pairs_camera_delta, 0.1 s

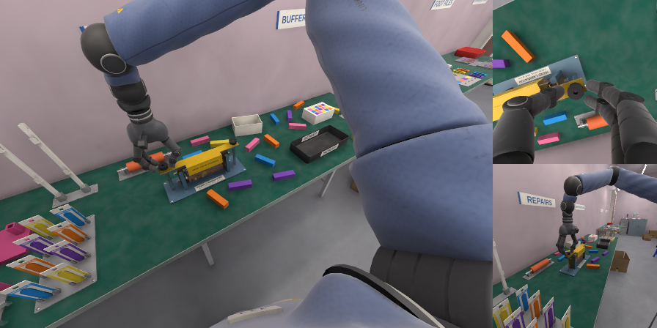R -293 -2 643, -1 71 71, -99 10 -11, 37, tips 0 -30 177, 15 29 178, -15 29 178. Base. Camera 1372, 0 -71 -71

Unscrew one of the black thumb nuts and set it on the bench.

position x=+0 y=+2 z=+1 rotation rx=-0.4 ry=+17.7 rz=+17.8 grip=-11 thumb thumb_x=+0 thumb_y=+8 thumb_z=+0 index index_x=+0 index_y=-8 index_z=+0 middle middle_x=+0 middle_y=-8 middle_z=+0 | base forward=+0 left=+0 turn_left=+0.0
